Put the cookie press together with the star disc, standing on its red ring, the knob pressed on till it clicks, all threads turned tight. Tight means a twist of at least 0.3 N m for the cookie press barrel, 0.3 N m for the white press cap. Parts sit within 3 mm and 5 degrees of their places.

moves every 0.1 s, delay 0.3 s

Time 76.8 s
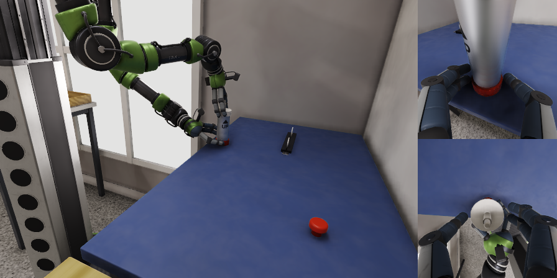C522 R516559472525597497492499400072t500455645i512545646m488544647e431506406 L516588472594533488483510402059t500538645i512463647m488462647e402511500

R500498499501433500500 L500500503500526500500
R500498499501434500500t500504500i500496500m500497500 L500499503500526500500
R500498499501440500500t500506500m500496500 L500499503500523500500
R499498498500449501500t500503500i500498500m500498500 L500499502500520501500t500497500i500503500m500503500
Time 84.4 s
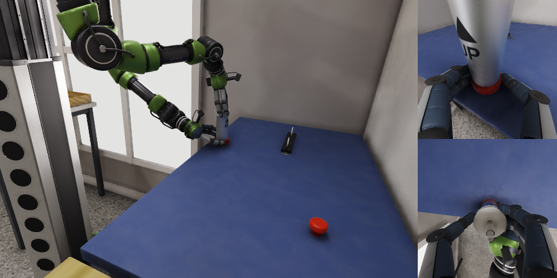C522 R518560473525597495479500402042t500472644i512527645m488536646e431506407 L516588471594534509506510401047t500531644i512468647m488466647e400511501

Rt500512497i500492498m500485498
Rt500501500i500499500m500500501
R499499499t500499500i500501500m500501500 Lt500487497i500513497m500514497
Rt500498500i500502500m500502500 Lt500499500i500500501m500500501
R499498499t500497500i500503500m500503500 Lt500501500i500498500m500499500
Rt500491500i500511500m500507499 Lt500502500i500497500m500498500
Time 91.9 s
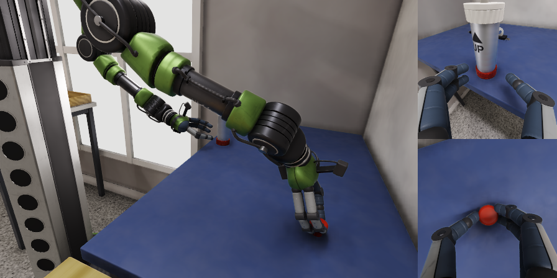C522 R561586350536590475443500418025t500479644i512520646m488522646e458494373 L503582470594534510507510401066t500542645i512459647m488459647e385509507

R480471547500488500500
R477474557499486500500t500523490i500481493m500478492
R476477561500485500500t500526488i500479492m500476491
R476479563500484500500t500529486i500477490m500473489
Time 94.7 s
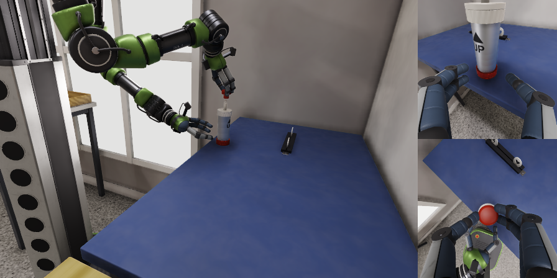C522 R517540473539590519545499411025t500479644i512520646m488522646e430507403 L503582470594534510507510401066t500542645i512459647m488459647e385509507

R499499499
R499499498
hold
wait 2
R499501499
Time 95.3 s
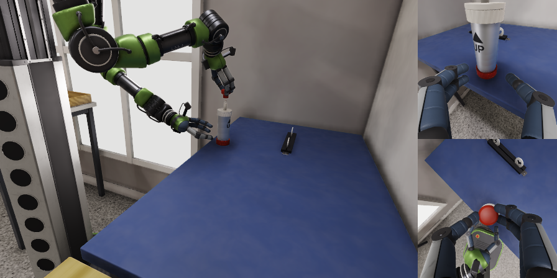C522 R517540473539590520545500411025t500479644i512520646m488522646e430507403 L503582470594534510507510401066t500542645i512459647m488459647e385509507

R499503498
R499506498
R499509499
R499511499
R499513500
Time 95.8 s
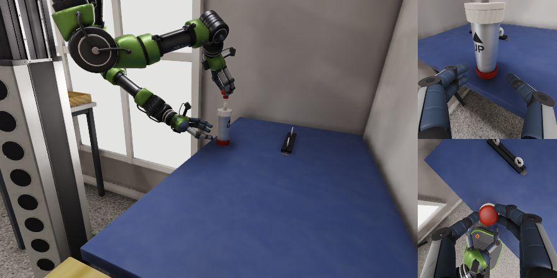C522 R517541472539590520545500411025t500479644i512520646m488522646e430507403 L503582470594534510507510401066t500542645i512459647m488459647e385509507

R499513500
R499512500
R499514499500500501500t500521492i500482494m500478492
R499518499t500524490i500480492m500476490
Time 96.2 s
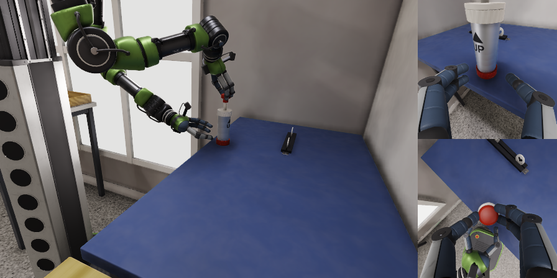C522 R517544472540590520545500411025t500479644i512520646m488522646e429507402 L503582470594534510507510401066t500542645i512459647m488459647e385509507

R499521499t500528487i500478491
R499525499t500529486i500477491m500475491
hold
hold
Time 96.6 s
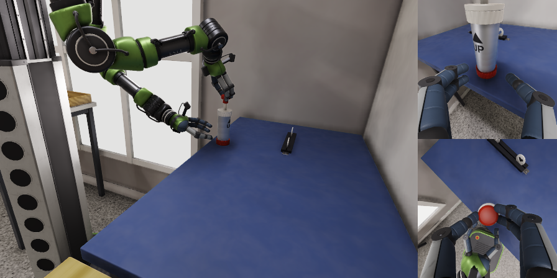C522 R517545473540589520545500411024t500479644i512520645m488522645e430507402 L502581470594534510507510401066t500542645i512459647m488459647e385509507

R499524498
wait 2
R498518498 L500490501500502500500
R498513498 L497479502500504500500
R499507498 L494466504500506500500
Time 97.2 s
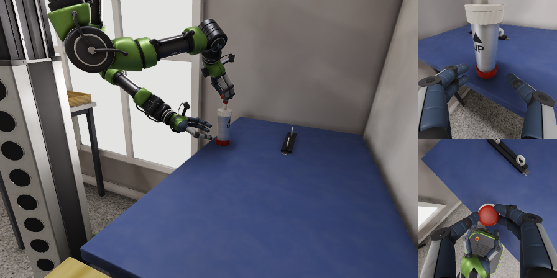C522 R517545473541589521545500411024t500480643i512520645m488522645e429507402 L502581470594533510507510401066t500542645i512459647m488459647e385509506

R499503499 L492459505500507500500
R499502499 L492459506500507500500
L492465505500507500500
L495477503
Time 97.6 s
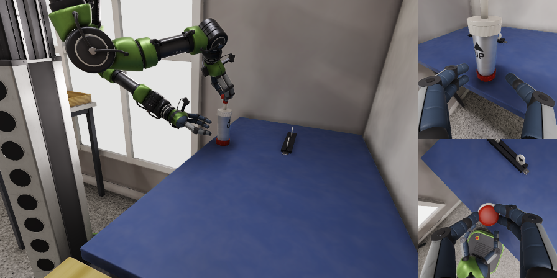C522 R517545472540590520545500411024t500480643i512520645m488522645e430507402 L501574471594533505502510400066t500542645i512459647m488459647e378507508

hold
hold
hold
hold
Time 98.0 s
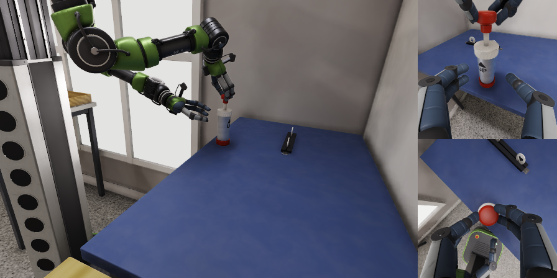C522 R517545472539590519545500411024t500480643i512520646m488522646e430507402 L499563472594534498495510401066t500542645i512459647m488459647e371505506

hold
L499500499
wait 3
R499500499t500526488i500479492m500476492
R499497499t500521492i500483494m500480494
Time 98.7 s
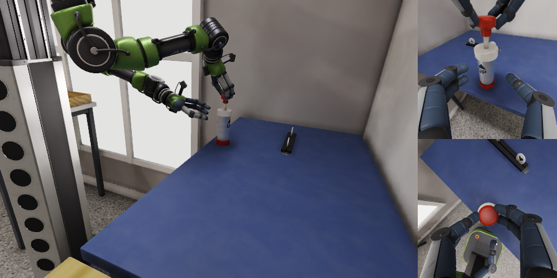C522 R517545472539590520545500411024t500480643i512520646m488522646e430507402 L499563472594534498495510401066t500542645i512459647m488459647e371505506

R499494499t500516495i500488496m500485496
R499491500t500513496i500490497m500487497 L499500499
Rt500507499i500495499m500492499
Rt500506499i500496499m500494499
Rt500506499i500497499
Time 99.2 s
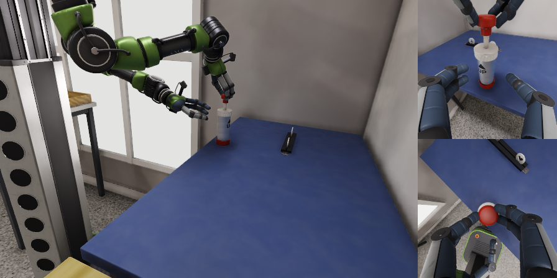C522 R517544472539590519545500411025t500478644i512520646m488522646e430507402 L499563472594534498495510401066t500542645i512459647m488459647e371505506

Rt500506499m500495499
Ri500497499
Rt500505499
R499501499m500495499
R499504499i500498500
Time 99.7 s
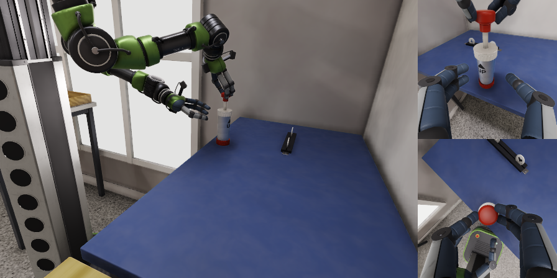C522 R517543472539590520545500411027t500478645i512521646m488523647e430507403 L499563472594534498495510401066t500542645i512459647m488459647e371505507

R499505499t500502499i500499499m500498499
R499504500t500501500i500499500m500499500
R499502500t500498500i500501500m500501500
Rt500497500i500503500m500503500
Rt500496500i500504500m500504500
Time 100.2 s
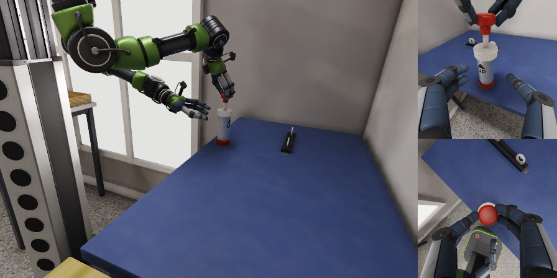C522 R517544472539590520545500411028t500477645i512521646m488523647e430507402 L499563472594534498495510401066t500542645i512459647m488459647e371505507

R499500499t500492500i500508500m500508500
Rt500492500i500509500m500508500
hold
Rt500497500
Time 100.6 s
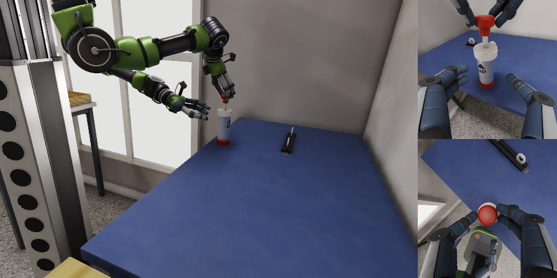C522 R517544472539590520545500411037t500472645i512526647m488527647e430507402 L499563472594534498495510401066t500542645i512459647m488459647e371505506

R498498499i500502500
R495492498
R492483496
R485472492
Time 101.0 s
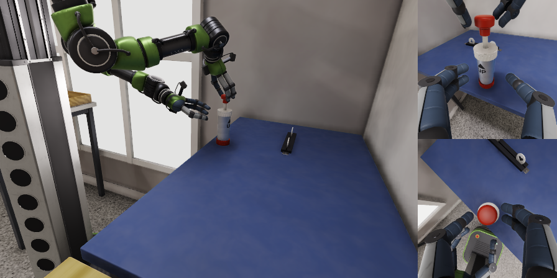C522 R517544472539590520545500411049t500466645i512532647m488533647e430507402 L499563472594534498495510401066t500542645i512459647m488459647e371505506

R478465488
R470465484
R465470482
R467477483
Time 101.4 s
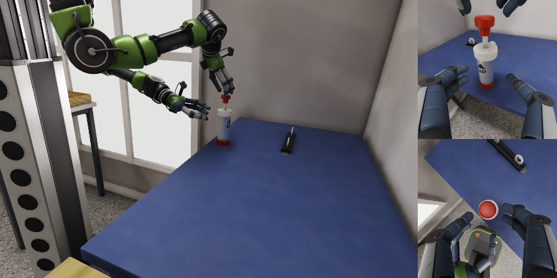C522 R513537470539590520545500411049t500466645i512533647m488533647e427508401 L499563472594534498495510401066t500542645i512459647m488459647e371505506

R473483486
R484490491
R492496496
hold
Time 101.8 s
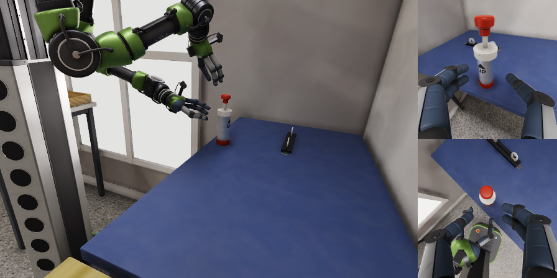C522 R503528465539590520545500411049t500466645i512533647m488533647e420510397 L499563472594533498495510401066t500542645i512459647m488459647e371505506

hold
hold
hold
hold
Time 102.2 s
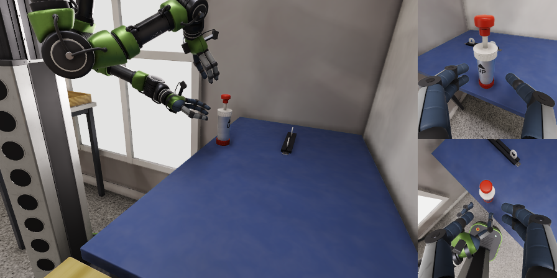C522 R501527464539590520545500411049t500466645i512533647m488533647e419510396 L499563472594534498495510401066t500542645i512459647m488459647e371505506

hold
hold
hold
hold
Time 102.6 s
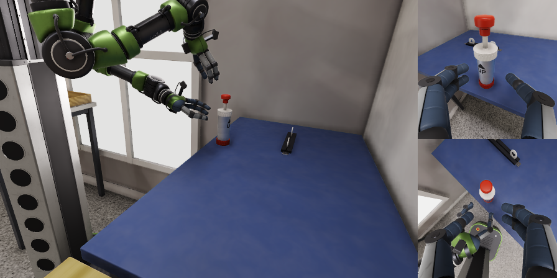C522 R501527464539590520545500411049t500466645i512533647m488533647e419510396 L499563472594534498495510401066t500542645i512459647m488459647e371505506

hold
hold
hold
hold
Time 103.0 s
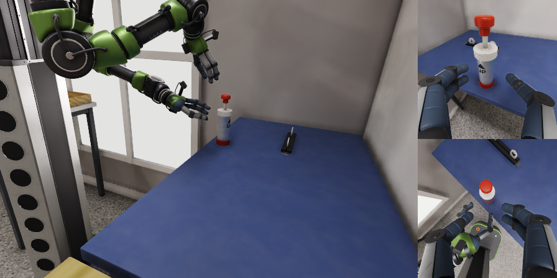C522 R501527464539590520545500411049t500466645i512533647m488533647e419510396 L499563472594534498495510401066t500542645i512459647m488459647e371505506

done
